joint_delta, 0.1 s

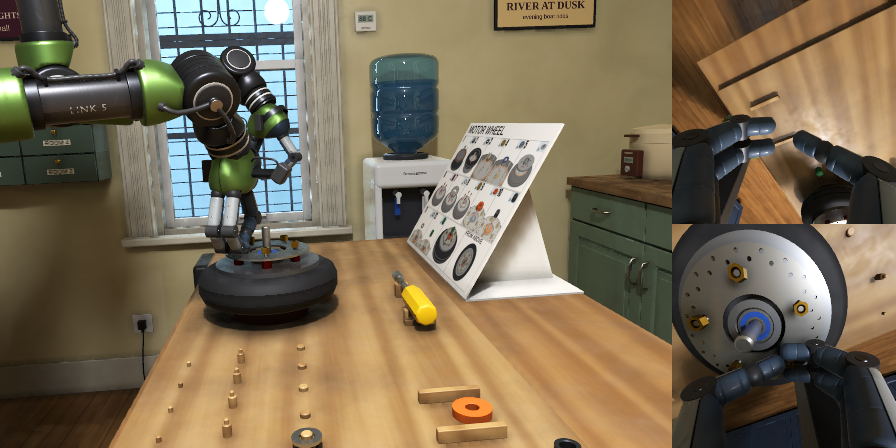R joints -24 -8 102 29 -68 130, 406 -21 105, -1 -2 -100, -35 -94 2, 0, tips 0 -8 127, 12 5 129, -12 6 129. L joints 30 -4 109 34 -83 123, 445 362 169, 0 0 -100, 87 -49 0, 16, tips 0 17 129, 12 -16 131, -12 -15 131. Torso joints 837. Base. Camera 486 -801 284, 7 98 -18, 100 -8 -4

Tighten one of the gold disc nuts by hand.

R470474522379606733500t500505498i500498499m500498499 L499499501500500501501t500500500i500500500m500500500 B500500500
